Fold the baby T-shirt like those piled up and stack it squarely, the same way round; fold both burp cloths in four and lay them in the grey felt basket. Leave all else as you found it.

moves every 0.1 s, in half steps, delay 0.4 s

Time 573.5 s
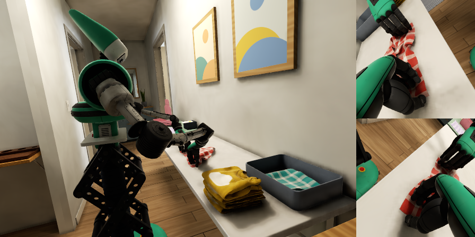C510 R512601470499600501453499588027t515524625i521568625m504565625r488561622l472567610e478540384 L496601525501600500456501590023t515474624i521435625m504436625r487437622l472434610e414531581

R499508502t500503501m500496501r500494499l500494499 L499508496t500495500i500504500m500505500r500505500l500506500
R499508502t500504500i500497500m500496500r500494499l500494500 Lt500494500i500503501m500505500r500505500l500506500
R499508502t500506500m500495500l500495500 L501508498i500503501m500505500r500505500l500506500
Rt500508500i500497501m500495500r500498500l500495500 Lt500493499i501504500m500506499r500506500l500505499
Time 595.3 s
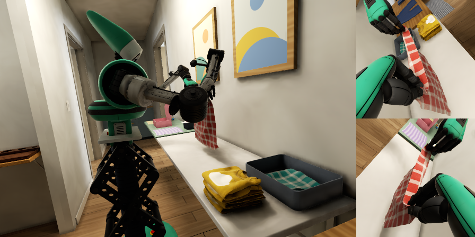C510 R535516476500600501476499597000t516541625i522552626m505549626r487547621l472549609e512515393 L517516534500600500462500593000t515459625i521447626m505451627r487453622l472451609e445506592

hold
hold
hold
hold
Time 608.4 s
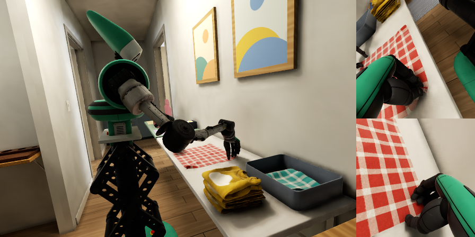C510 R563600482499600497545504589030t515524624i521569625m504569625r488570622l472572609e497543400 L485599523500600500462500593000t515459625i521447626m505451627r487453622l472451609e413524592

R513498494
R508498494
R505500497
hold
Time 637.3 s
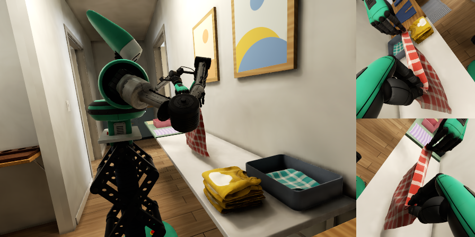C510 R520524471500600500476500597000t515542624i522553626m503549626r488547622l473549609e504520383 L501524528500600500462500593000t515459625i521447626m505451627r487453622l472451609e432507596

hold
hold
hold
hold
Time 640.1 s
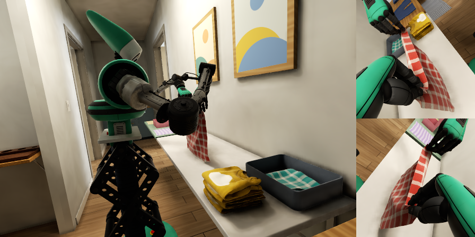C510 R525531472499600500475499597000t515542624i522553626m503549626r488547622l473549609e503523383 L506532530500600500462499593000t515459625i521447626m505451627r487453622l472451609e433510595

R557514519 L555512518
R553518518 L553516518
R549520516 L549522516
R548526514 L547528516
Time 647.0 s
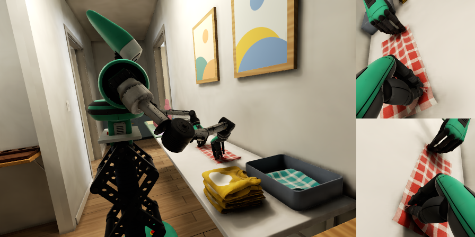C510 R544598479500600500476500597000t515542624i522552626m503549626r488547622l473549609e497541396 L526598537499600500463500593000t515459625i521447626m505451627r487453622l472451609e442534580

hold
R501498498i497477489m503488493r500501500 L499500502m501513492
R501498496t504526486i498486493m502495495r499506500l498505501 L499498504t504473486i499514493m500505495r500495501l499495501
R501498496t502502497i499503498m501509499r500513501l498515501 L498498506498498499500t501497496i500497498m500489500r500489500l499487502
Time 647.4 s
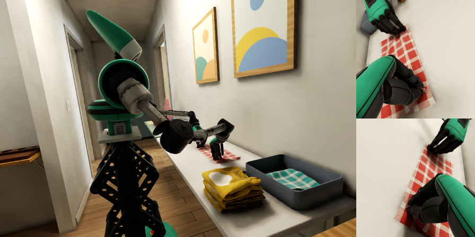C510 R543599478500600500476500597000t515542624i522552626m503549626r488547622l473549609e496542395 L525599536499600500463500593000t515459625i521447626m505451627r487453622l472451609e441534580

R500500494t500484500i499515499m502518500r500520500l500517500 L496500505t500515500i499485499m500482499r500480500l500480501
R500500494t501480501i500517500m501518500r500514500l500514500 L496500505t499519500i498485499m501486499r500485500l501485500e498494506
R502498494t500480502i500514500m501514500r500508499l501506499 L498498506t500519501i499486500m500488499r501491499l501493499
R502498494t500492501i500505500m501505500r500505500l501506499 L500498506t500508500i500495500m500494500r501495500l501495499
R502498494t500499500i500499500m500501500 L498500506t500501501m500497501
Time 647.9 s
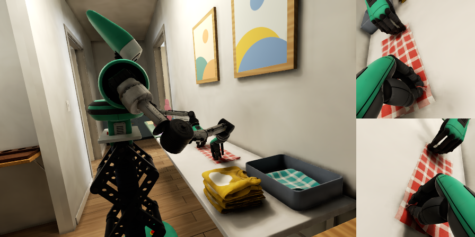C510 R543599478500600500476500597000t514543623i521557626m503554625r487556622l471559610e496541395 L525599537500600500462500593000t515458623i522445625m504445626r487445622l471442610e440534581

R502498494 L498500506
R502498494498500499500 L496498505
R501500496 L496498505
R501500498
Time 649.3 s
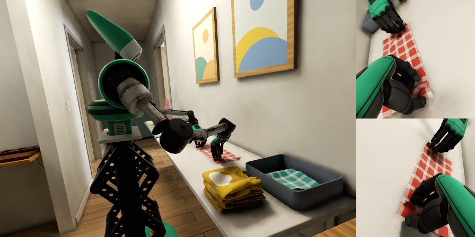C510 R544597475500600499476501597030t515524624i521569626m504570625r487570622l473572609e496541393 L524597539501600500462500593030t515476625i521430625m504430626r488430622l472428609e439533582

R516462503 L487468527500488500500
R520466504 L482470534500484500500
R520474504 L483476532500484500500
R515482505 L485486527499486502500
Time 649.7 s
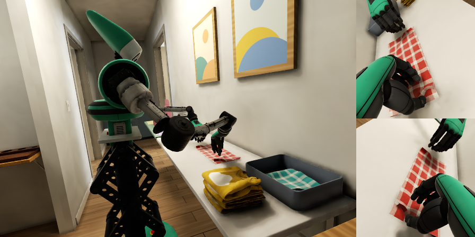C510 R545588475499600500476500597030t515524624i521569626m504570625r487570622l473572609e497538392 L523589541501600500460500592030t515476625i521430625m504430626r488430622l472428609e437530585

R509490503 L493494515
L499498504500498500500
hold
hold
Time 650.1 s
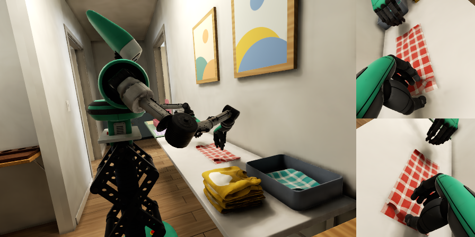C510 R549582476499600500476500597030t515524624i521569626m504570625r487570622l473572609e500536394 L520583548501600500450500587030t515476625i521430625m504430626r488430622l472428609e431526589

hold
hold
hold
hold
hold
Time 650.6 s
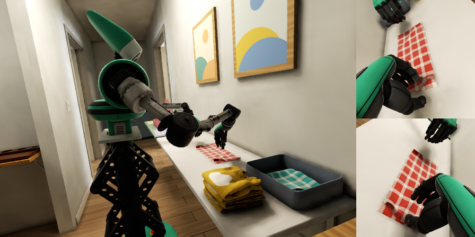C510 R550581476499600500476500597030t515524624i521569626m504570625r487570622l473572609e501536394 L519583549501600500448500586030t515476625i521430625m504430626r488430622l472428609e429525590

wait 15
R499500510500498500500t500498500i500502500m500502500r500503500l500502500
R498500525t500492500i500508500m500508500r500508500l500508500
R500500540501498498500t500488500i500512500m500511500r500512500l500511500
R500502551501496498500m500509500l500509500
R500506552500496500500
R498506552500496500500
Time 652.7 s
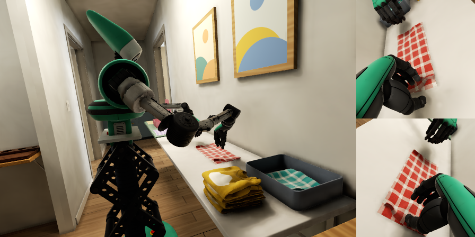C510 R550581478499600500475500597032t515523624i521570626m504571625r487571622l473573609e501536395 L519583549501600500449500586030t515476625i521430625m504430626r488430622l472428609e429525590

R498508550
R499508548501498498500
R500510546
R500512546
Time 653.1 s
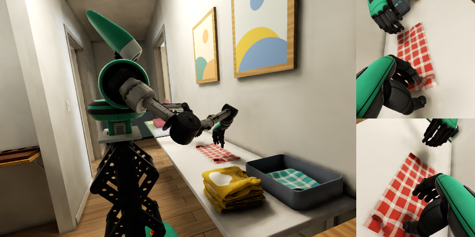C510 R550582488499600500472500596053t515513624i521581626m504581625r487582622l473584609e504537403 L519583549501600500449500586030t515476625i521430625m504430626r488430622l472428609e429525590

R499516548
R499520548
R500526546
R499532542
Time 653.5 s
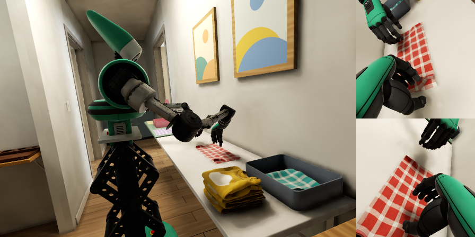C510 R550585499500600500471500596054t515512624i521581626m504581625r487582622l473584609e506537412 L519583549501600500449500586030t515476625i521430625m504430626r488430622l472428609e429525590

R501536530
R501538515
R501536504
R498528499
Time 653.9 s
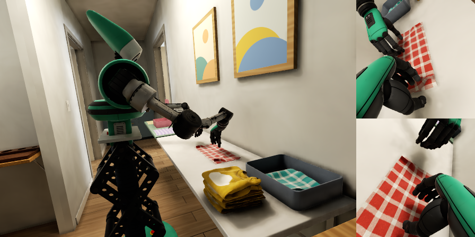C510 R549590509500600500471500596054t515512624i521581626m504581625r487582622l473584609e506538422 L519583549501600500449500586030t515476625i521430625m504430626r488430622l472428609e429525590

R498514499
hold
R500500500
hold
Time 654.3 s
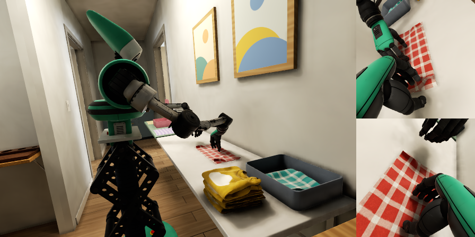C510 R550598512500600500471500596054t515512624i521581626m504581625r487582622l473584609e505538428 L519583549501600500449500586030t515476625i521430625m504430626r488430622l472428609e429525590

hold
R500502500
R498506499
R498508499
R500508500
R500508500
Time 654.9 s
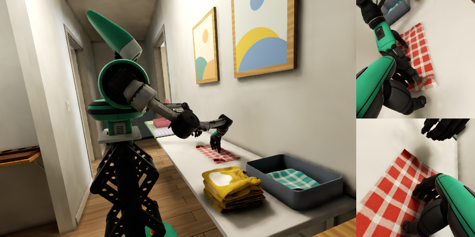C510 R549599512500600500471500596054t515512624i521581626m504581625r487582622l473584609e505539429 L519583549501600500449500586030t515476625i521430625m504430626r488430622l472428609e429525590

R501510498
hold
hold
hold
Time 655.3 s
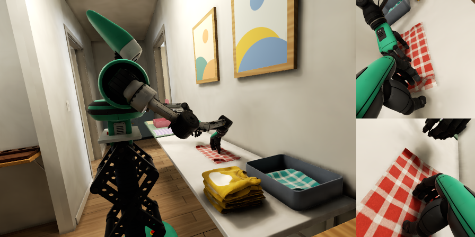C510 R549600512500600501471499596054t515512624i521581626m504581625r487582622l473584609e504539429 L519583549501600500449500586030t515476625i521430625m504430626r488430622l472428609e429525590

R501508496t500507500i500495500m500495500r500494500l500494500
R502508492t500513500i500489500m500489500r500489500l500489500
R503508491t500513500i500488500m500488500r500488500l500488500
R504510489t500506499i500497499m500499499r500495499l500496500
R502510488t502521495i500489498m500495499r500495499l500496500
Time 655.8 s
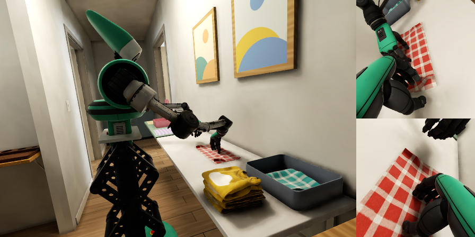C510 R549601512500600501471499596054t515512624i521581626m504581625r487582622l473584609e504539429 L519583549501600500449500586030t515476625i521430625m504430626r488430622l472428609e429525590

R501510490t503534488i499482495m500491497r500496500l500496500
R503508491t504534486i499479494m500489497
R504506489t502522490i500485495m500491498r500495500l500495500
Rt502508497i500491498m500496500r500495500l500495500
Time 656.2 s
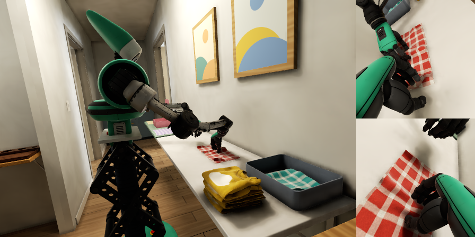C510 R550601511500600501471499596033t515524624i521573625m504572625r487571622l473572609e504539429 L519583549501600500449500586030t515476625i521430625m504430626r488430622l472428609e429525590

R502506494t501501501i500494500m500498501r500495500l500495500
R501508496t500497502i500496500m500499501r500496500l500496500
Rt500495503i500498500r500496500l500497500
Rt500494503i500499501m500500501l500497500
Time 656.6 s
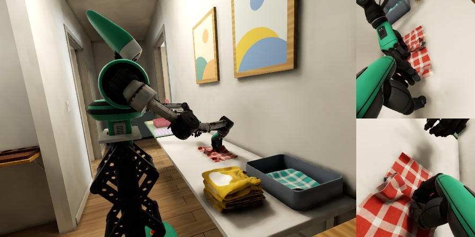C510 R550601510500600501471499596000t516546618i521561623m504562623r487565622l472567609e504540428 L519583549501600500449500586030t515476625i521430625m504430626r488430622l472428609e429525590

Rt500493503i500501501m500501501
Rt499494502r500499500
Rt499495502r500498500l500499500
Rt499496501i500502501
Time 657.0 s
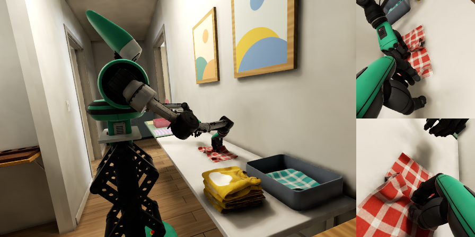C510 R550601510500600501471499596003t516542621i521560623m504561624r487559622l472562609e504539428 L519583549501600500449500586030t515476625i521430625m504430626r488430622l472428609e429525590

Rt500496501m500501501
Rt500495501
hold
Ri500502501
hold
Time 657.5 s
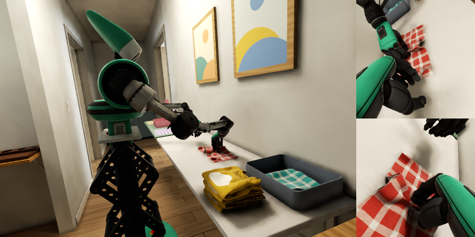C510 R550601510500600501471499596008t515537623i521560624m504561624r487557622l472559609e504539428 L519582549501600500449500586030t515476625i521430625m504430626r488430622l472428609e429525590

Rt500503500i500499500m500499500
Rt501515495i500493498m500496499
R502508494t503528488i499486495m500493497
Rt504530484i499484493m501491496l500499500
Ri499484494r500499500l500498500
hold
R501508498t504528485i499483493m500492497r500498500l500498500
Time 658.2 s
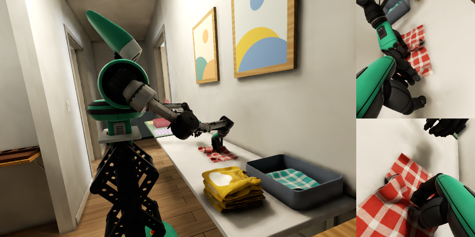C510 R550601510500600501471499596002t516541622i521557624m504559624r487557622l472559609e504539428 L519583549501600500449500586030t515476625i521430625m504430626r488430622l472428609e429525590

Ri499482493m500491497
Rr500498500
R501508496t505529484m500491496l500499500
Ri501481492m501491496r500498500
Rl500499500
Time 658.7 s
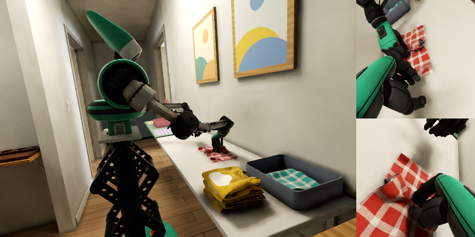C510 R550601509500600501471499596000t516543621i520558624m504558624r487556622l472557609e504539427 L519582549501600500449500586030t515476625i521430625m504430626r488430622l472428609e429525590

Rm501490496l500499500
hold
hold
hold
R501490498
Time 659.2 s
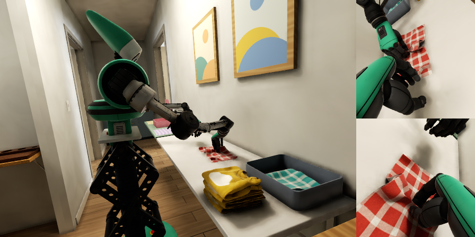C510 R550601509500600501471499596000t514543621i516558624m504557624r487553622l472556609e504539427 L519582549501600500449500586030t515476625i521430625m504430626r488430622l472428609e429525590

R501470498
R503450499
R500440500498500499500
R498438499
R500438500
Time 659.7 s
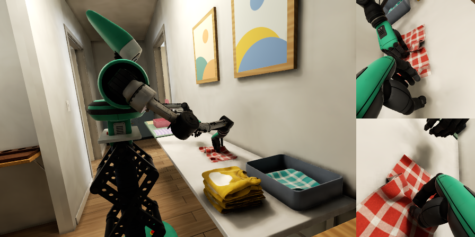C510 R550600509500600500471500596000t514543622i516558624m504557625r487553622l472555609e504539427 L519583549501600500449500586030t515476625i521430625m504430626r488430622l472428609e429525590

R502438501
R500438500500498500500
R500438500
R502436501
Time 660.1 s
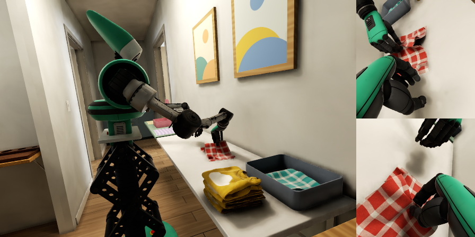C510 R550588509500600500471500596000t514543622i516558624m504557625r487553622l472555609e506537424 L519582549501600500449500586030t515476625i521430625m504430626r488430622l472428609e429525590

R500438500
R501440498i503480492
R504442495
R508442490499498502500l500499500
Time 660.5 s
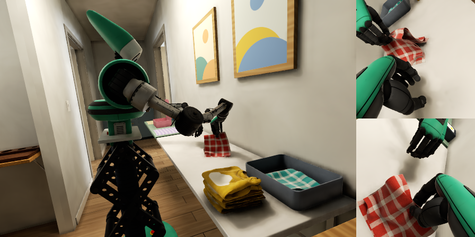C510 R551575509501600500470500595000t515543622i516558624m504557625r487553622l472555609e509534422 L520583549501600500449500586030t515476625i521430625m504430626r488430622l472428609e429525590

R510442482t505530484r500499500
R512442477
R513444473
R514446471t505530483m501490495
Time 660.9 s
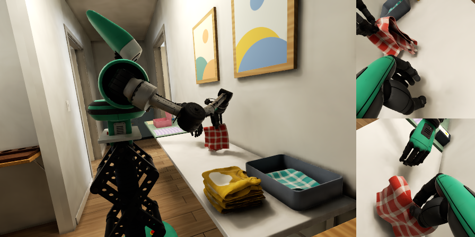C510 R551562509501600500470500595000t514543622i516558624m504557624r487553622l472555609e511530422 L519583549501600500449500586030t515476625i521430625m504430626r488430622l472428609e429525590

R514450469i504479492
R515452467m501489495e513474481
R516456463l500499500
R518458459t505531483i504479491r500499500
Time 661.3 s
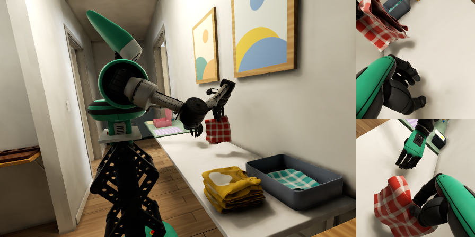C510 R554549504500600500469500595000t515543622i516558625m504557625r487552622l472554609e514525421 L519583549501600500449500586030t515476625i521430625m504430626r488430622l472428609e429525590

R516466465
R511478474
R504490487i504478491m500489495
hold
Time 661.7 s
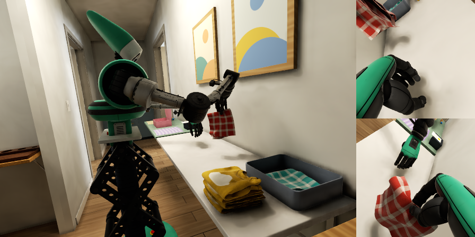C510 R557539496500600500469500595000t515543622i516558625m504556625r487552622l472554609e517520417 L519583549501600500449500586030t515476625i521430625m504430626r488430622l472428609e429525590

Rr500499500l500499500
Rt505532482m501489495
hold
hold
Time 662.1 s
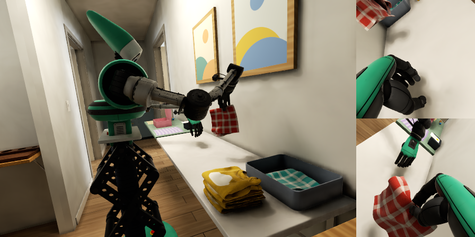C510 R559534491500600500469500595000t515543622i516558625m504557625r487551622l472553609e517518414 L519583549501600500449500586030t515476625i521430625m504430626r488430622l472428609e429525590

hold
hold
hold
Ri503477490
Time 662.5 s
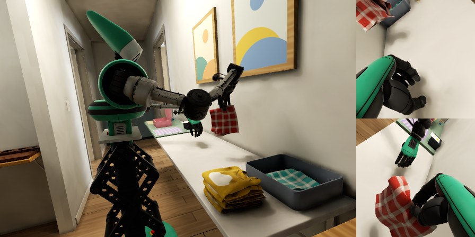C510 R559534491500600500469500595000t515543622i516558626m503556625r487550622l472552609e517518414 L519583549501600500449500586030t515476625i521430625m504430626r488430622l472428609e429525590

hold
Rm501488495
Rt503532482r500499500l500499500
hold
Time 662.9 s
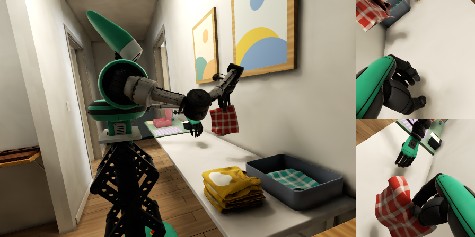C510 R559534491500600500469500595000t515543622i516558626m503556625r487550622l472552609e517518414 L519583549501600500449500586030t515476625i521430625m504430626r488430622l472428609e429525590

hold
Ri497476489
hold
hold
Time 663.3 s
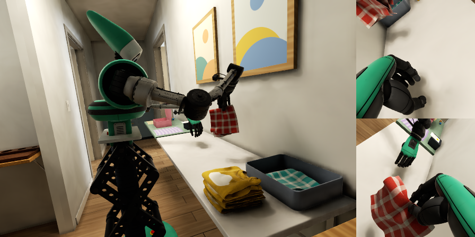C510 R559534491500600500469500595000t518544622i522558626m503554625r487550622l472552609e517518414 L519583549501600500449500586030t515476625i521430625m504430626r488430622l472428609e429525590

hold
hold
hold
hold
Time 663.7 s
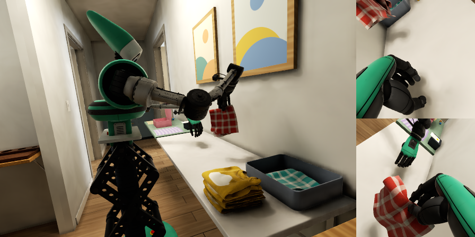C510 R559534491500600500469500595000t519544623i523558626m503553625r487549622l472551609e517518414 L519583549501600500449500586030t515476625i521430625m504430626r488430622l472428609e429525590

hold
hold
hold
hold
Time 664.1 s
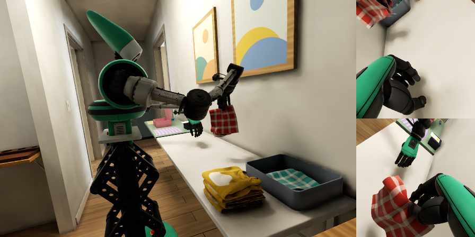C510 R559534491500600500469500595000t519544623i523558626m503553625r487549622l472551609e517518414 L519583549501600500449500586030t515476625i521430625m504430626r488430622l472428609e429525590

hold
hold
hold
hold
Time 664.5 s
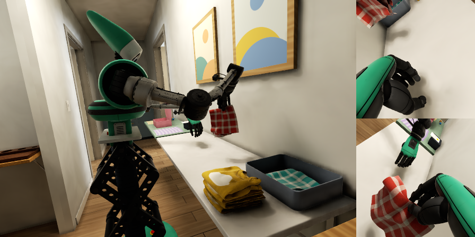C510 R559534491500600500469500595000t519544623i523558626m503553625r487549622l472551609e517518414 L519583549501600500449500586030t515476625i521430625m504430626r488430622l472428609e429525590

hold
hold
hold
hold
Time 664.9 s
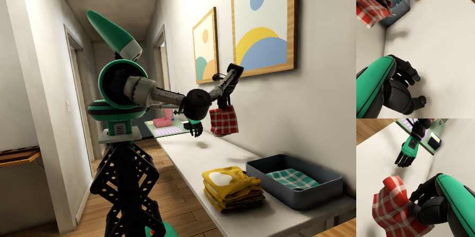C510 R559534491500600500469500595000t519544623i523558626m503553625r487549622l472551609e517518414 L519583549501600500449500586030t515476625i521430625m504430626r488430622l472428609e429525590

hold
hold
hold
hold
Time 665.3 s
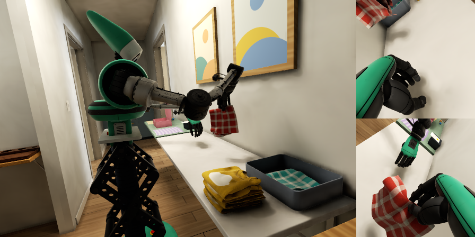C510 R559534491500600500469500595000t519544623i523558626m503553625r487549622l472551609e517518414 L519583549501600500449500586030t515476625i521430625m504430626r488430622l472428609e429525590

hold
hold
hold
hold
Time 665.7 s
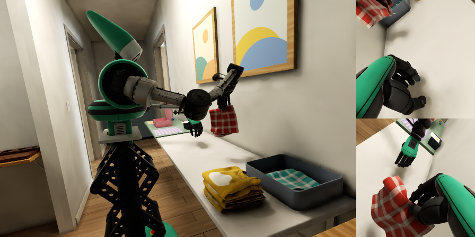C510 R559534491500600500469500595000t519544623i523558626m503553625r487549622l472551609e517518414 L519583549501600500449500586030t515476625i521430625m504430626r488430622l472428609e429525590

hold
hold
hold
B500499500
B501494500
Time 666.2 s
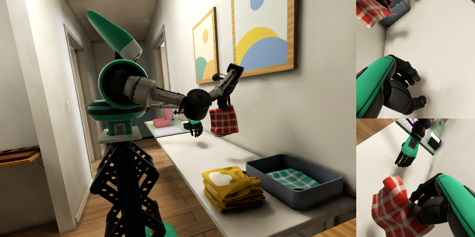C510 R559534491500600500469500595000t519544623i523558626m503553625r487549622l472551609e517518414 L519583549501600500449500586030t515476625i521430625m504430626r488430622l472428609e429525590

R501498498 B501485500
B501477500
B502469500
B503461500
B503454501
B503449501
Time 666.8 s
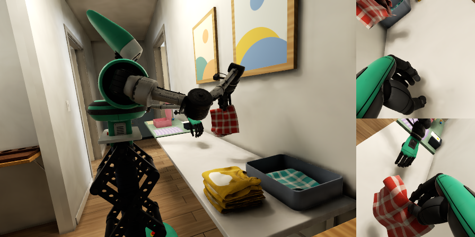C510 R561533488500600499469501595000t519544623i523558626m503553625r487549622l472551609e519518412 L521583546501600500449501586030t515476625i521430625m504430626r488430622l472428609e430525587

B504445500
B504441500
B504438500
B504436500
